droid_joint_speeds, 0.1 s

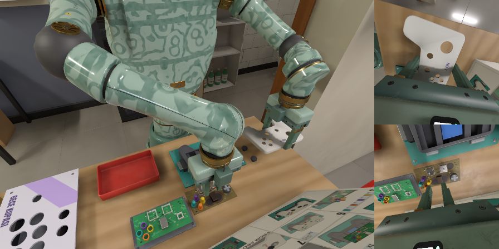R joints 86 10 -108 67 -114 81 -145, 528 -52 884, 1 1 -100, 0 100 1, 24. L joints 53 35 -55 99 102 -125 4, 467 202 915, 0 0 -100, 100 0 0, 79. Torso joints 376. Base. Camera 730 -198 1302, -71 28 -65, 39 92 -2

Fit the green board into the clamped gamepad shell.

[0.14, 0.59, -0.06, 0.36, 0.06, -0.04, -0.24, 0.78, 0.00, 0.01, 0.00, 0.01, 0.00, 0.00, 0.00, 0.37, 0.000, 0.000, 0.000, 0.00]
